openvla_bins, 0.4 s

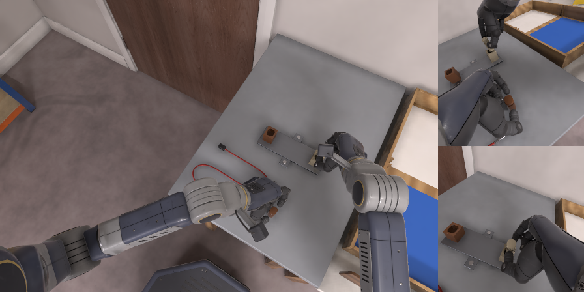R 249 21 716, -31 19 93, 51 -79 33, 8, tips 18 31 107, 18 61 108, 6 45 62, -10 43 56, -22 42 51. L 130 161 697, 32 63 71, -71 65 -26, 20, tips 17 -22 107, 17 -72 108, 6 -43 74, -10 -40 66, -21 -39 59. Base. Camera 1493, -4 -39 -92

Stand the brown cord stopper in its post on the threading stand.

128 132 135 128 128 128 0 128 128 128 128 128 128 128 128 128 128 128 128 128 128 128 128 131 134 128 128 128 54 128 128 128 128 128 128 128 128 128 128 128 128 128 128 128 128 128 128
